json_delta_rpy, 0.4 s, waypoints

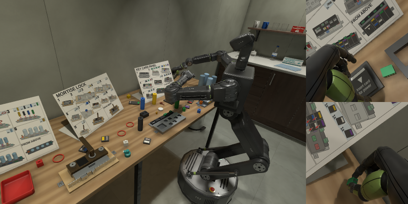R 595 -334 92, 15 5 -99, 94 29 16, 2, tips 16 33 124, 16 56 125, 7 45 63, -10 43 56, -22 42 51. L 439 -37 83, 0 0 -100, -94 33 0, 52, tips 15 -2 124, 15 -95 125, 6 -43 75, -10 -40 66, -21 -39 60. Base. Camera 10 1167 703, 41 -77 -50, -86 -50 7

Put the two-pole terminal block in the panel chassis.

{"right": {"position": {"x": 0.1, "y": -0.8, "z": -0.4}, "grip": 0.00, "thumb": {"thumb_x": 3.3, "thumb_y": 22.1, "thumb_z": -8.1}, "index": {"index_x": 3.6, "index_y": -20.3, "index_z": -8.7}, "middle": {"middle_x": 0.0, "middle_y": 0.0, "middle_z": -0.2}, "ring": {"ring_x": -0.1, "ring_y": 0.2, "ring_z": -0.3}, "little": {"little_x": 0.8, "little_y": -0.8, "little_z": -0.2}}, "left": {"position": {"x": -10.0, "y": -47.7, "z": -15.8}, "rotation": {"roll": -0.2, "pitch": 0.1, "yaw": -8.6}, "grip": 0.30, "thumb": {"thumb_x": -0.1, "thumb_y": -13.5, "thumb_z": 0.0}, "index": {"index_x": 0.0, "index_y": 19.3, "index_z": -0.1}, "middle": {"middle_x": 0.0, "middle_y": 0.0, "middle_z": -0.1}, "ring": {"ring_x": 0.0, "ring_y": 0.0, "ring_z": -0.3}, "little": {"little_x": 0.1, "little_y": 0.0, "little_z": 0.1}}}
